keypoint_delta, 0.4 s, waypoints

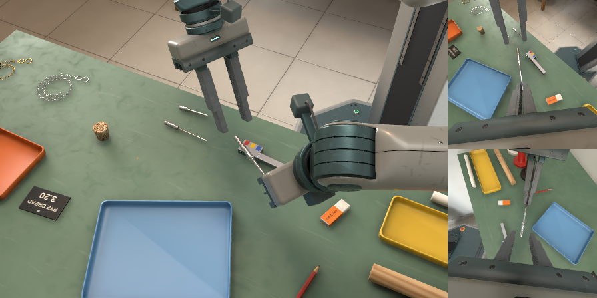R -4 655 590, 25 88 -40, -85 0 -52, 38. L 64 689 471, -24 86 44, 87 -1 50, 5. Camera 818, -3 78 62, 100 3 0

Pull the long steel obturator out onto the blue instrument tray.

R505506498499499494497499497 L500500500496500498504500503
